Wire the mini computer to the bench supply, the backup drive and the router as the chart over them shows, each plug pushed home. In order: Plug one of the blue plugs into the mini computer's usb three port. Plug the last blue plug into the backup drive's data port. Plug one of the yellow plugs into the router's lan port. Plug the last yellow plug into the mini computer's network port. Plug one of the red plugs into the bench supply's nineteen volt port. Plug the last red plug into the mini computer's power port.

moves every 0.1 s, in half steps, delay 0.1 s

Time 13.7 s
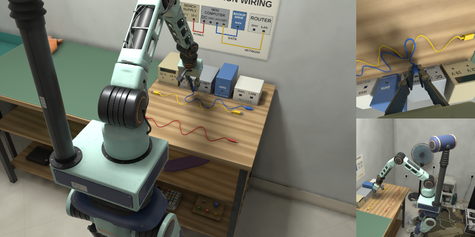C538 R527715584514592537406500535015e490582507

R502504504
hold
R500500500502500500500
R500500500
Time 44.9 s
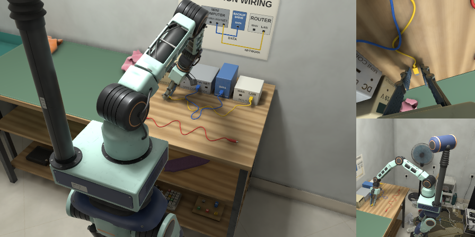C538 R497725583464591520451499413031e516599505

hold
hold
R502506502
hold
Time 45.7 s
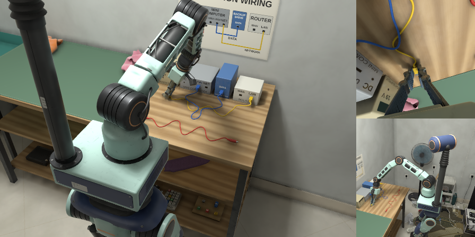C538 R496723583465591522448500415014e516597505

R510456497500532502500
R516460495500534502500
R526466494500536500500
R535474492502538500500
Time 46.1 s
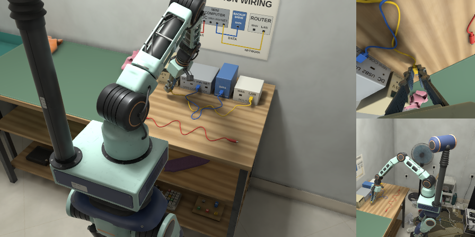C538 R498715582469591528432500426014e513587500

R541482492502538500500
R545488491500536500500
R543492491500536500500
R543494493500538500500
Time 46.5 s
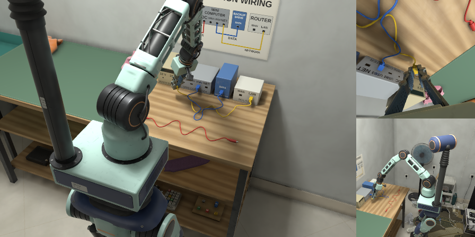C538 R507710580480591537413500451014e511580496

R545496493500538500500
R545498493500538500500
R547500491500538500500
R545502491500536500500
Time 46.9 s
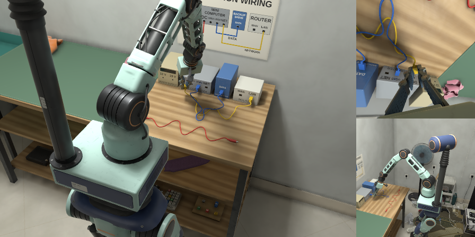C538 R517709579491591541402500478014e509577495

R544504495502538500500
R544506497502538498500
R542508499500538498500
R540514504500538500500
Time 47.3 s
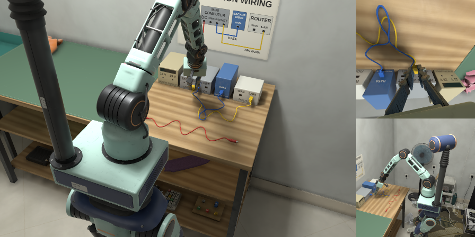C538 R526710577502591542400500506014e505577496

R533518514500536500500
R527522518500532500500
R517522521502522498500
R511524521500512498500
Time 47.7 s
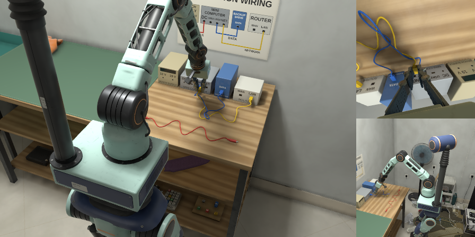C538 R534714579513591539405500532014e498580503

R507518516500506500500
hold
hold
hold
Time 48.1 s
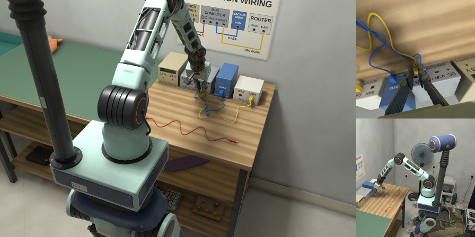C538 R535718583516591538407500538014e496585507

hold
hold
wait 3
R508500500
R514502501502500500500
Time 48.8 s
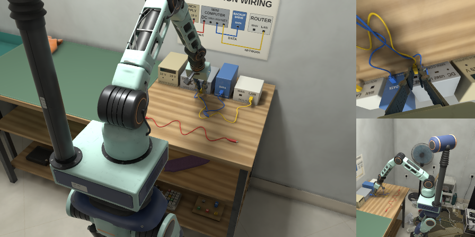C538 R535717583515591539407500537014e496585507

R516502501
R512502503
R508500506
R506500508
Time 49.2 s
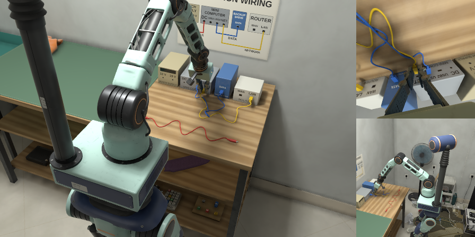C538 R538718583515591539407499537014e499585506

R503500510
R503500512
R505500512500500498500
R505498512
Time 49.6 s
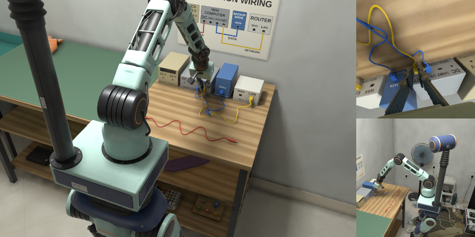C538 R539718585515591539407499537014e498587508

R507498516e489510509
R507500516e491510509
R507500518
R509500521
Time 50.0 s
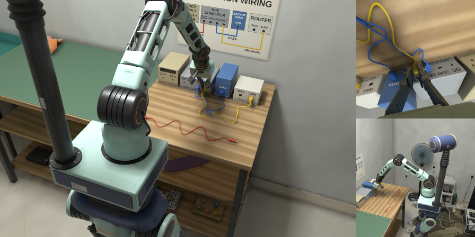C538 R540718586515591538407500537014e496588509

R509500519
hold
R504500508
R502500502
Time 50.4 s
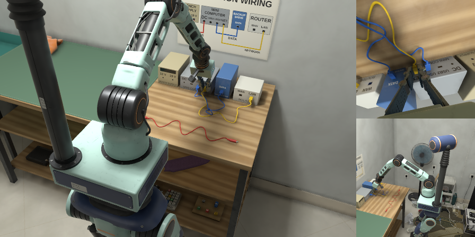C538 R540718587515591538407500537014e495589510

R500500498
R498500496
hold
hold
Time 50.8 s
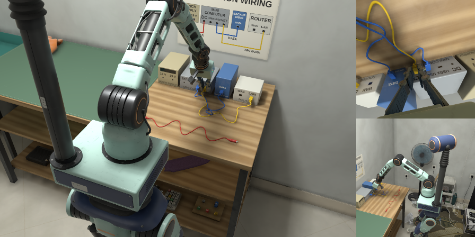C538 R540718587516590540407500537014e496588509

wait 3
R498498496500500500514
R498498496500500500510
hold
hold
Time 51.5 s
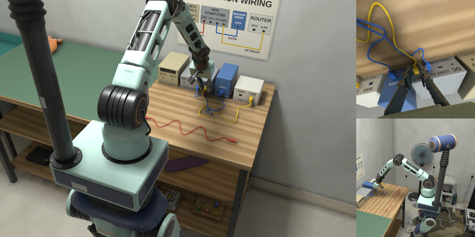C538 R540717587516590540407500537024e496588509

R498492496
R495474488
R487458477500492500500
R478454469500480500500
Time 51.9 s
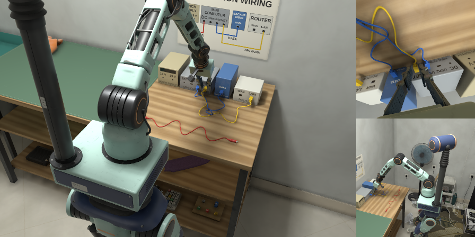C538 R539714585516590540407500537024e496585507

R470460460500472500500
R462470460498466500500
R456480461498464500500
R452490463498464500500
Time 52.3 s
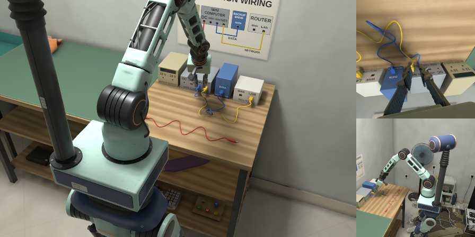C538 R532705577507590542401501516024e501575497

R448496463498464500500
R448500465498464502500
R448500465498464502504
R448500465500464500500
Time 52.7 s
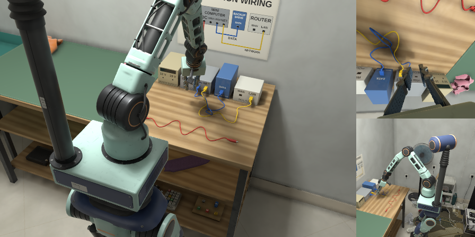C538 R521704569496590542401501489024e508570488

R446500465500464500500
R448502465498464502500
R448504465498464502500
R448504465498464500500
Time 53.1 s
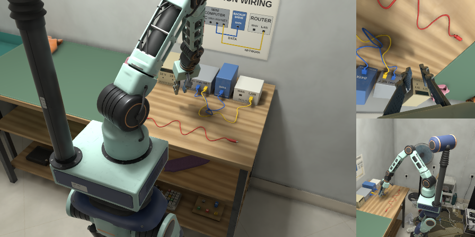C538 R509704561485590540407501463028e513569482

R446506463498464500500
R448508467498466500503
R448508467498464502500
R448508467498464502497e506502500
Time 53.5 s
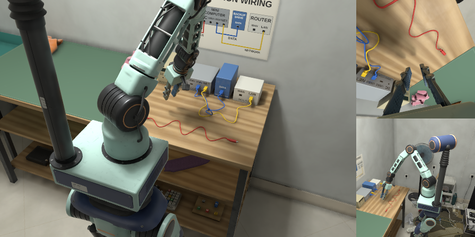C538 R498705554475591534420501440031e515568479

R448510467498464500500e502502502
R446510467498464500500e502504504
R448512467498464502500e502506506
R448514471500464502500
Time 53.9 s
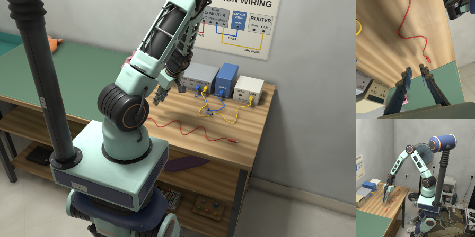C538 R486707546467591525440500420027e516569479

R451522475500468500500
R459528479500472500500
R471530490498478500500
R484530499498488500500
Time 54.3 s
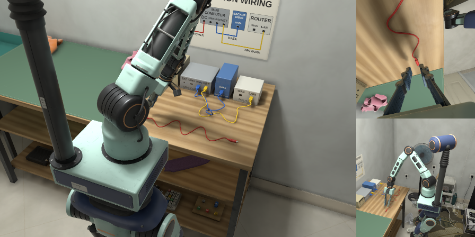C538 R477711542462591518458500409027e517572483

R494522502500494500500
R498510500
hold
hold
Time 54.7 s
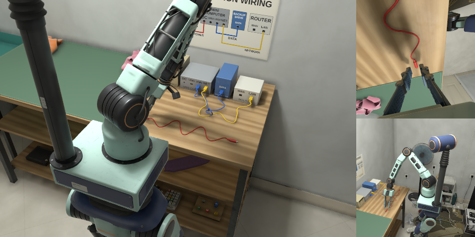C538 R475716541461591515464500407027e517576487

hold
hold
R496518502500502500500
R490534503
R488540505
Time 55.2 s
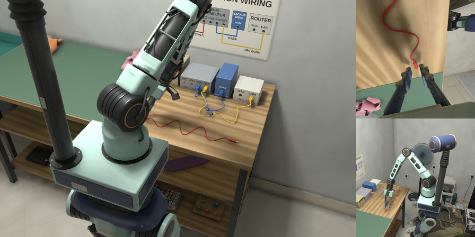C538 R474718541461591516463500407027e518577488

R490534503500502498500
R494524502
R496516500500500500500
hold
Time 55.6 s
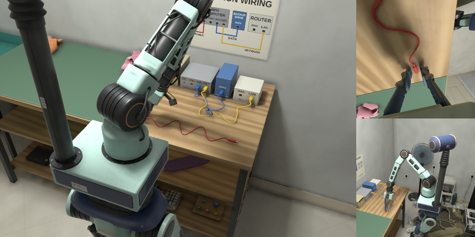C538 R473724542462591516462500407027e518582493

hold
hold
R500508502500500500473
hold
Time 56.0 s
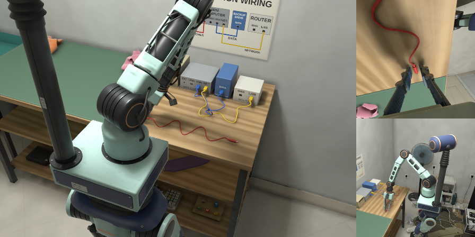C538 R472724542461591515463499407027e518583493

hold
hold
hold
hold
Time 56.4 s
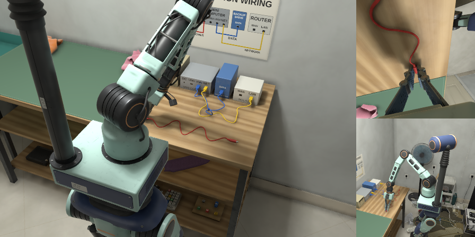C538 R472724541461591514463498407011e518583493

R500496506502504498500
R500478504502510498500
R500460502502518500500
R504450504500526500500
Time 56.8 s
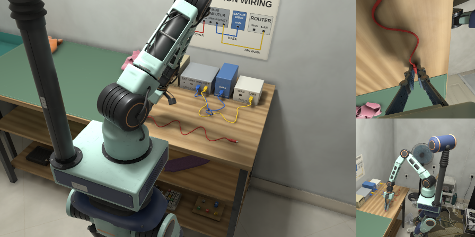C538 R472721542462591517458500409010e517581492

R507454516500532500500
R510460531500536500500
R516468539500536502500
R519480545502536502500
